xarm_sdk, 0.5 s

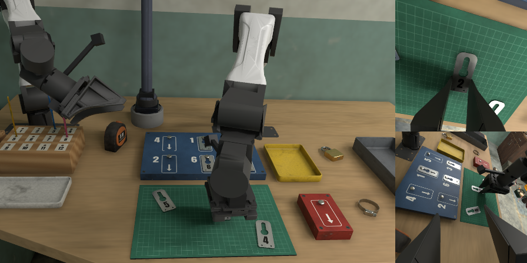R 252 -42 175, 19 83 -53, 81 18 56, 75. L 419 179 15, 0 0 -100, -5 100 0, 29. Camera 929 66 478, -87 9 -48, 7 100 5
right.set_servo_cartesian([251.7, -42.4, 174.8, 133.0, -39.4, 136.7])
right.set_gripper_position(850)
left.set_servo_cartesian([419.4, 178.6, 15.0, 179.9, 0.0, -177.0])
left.set_gripper_position(328)

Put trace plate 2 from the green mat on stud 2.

right.set_servo_cartesian([251.6, -42.2, 174.9, 133.0, -39.4, 136.7])
left.set_servo_cartesian([419.9, 180.3, 40.8, 179.2, -0.6, -176.9])
left.set_gripper_position(272)
